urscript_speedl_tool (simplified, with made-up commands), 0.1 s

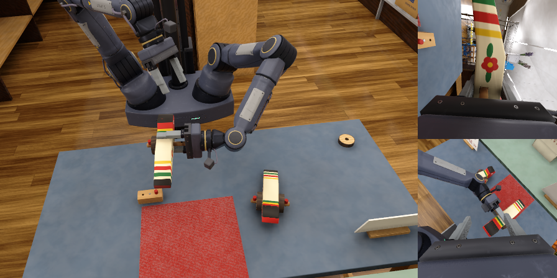R -128 557 829, 37 86 -36, -50 -14 -85, 75. L -177 720 755, -100 0 -1, 0 -100 -5, 49. Base. Camera 1717, -3 69 73, 100 5 0

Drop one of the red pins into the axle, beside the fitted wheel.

right: speedl(in_tool([-0.061, 0.010, -0.010, -0.54, 0.16, 0.95]), a=5)
right: rq_move(81)
left: speedl(in_tool([0.040, 0.001, 0.062, 0.03, -0.21, 0.03]), a=5)
left: rq_move(165)
set_base([0.000, 0.000, 0.00])
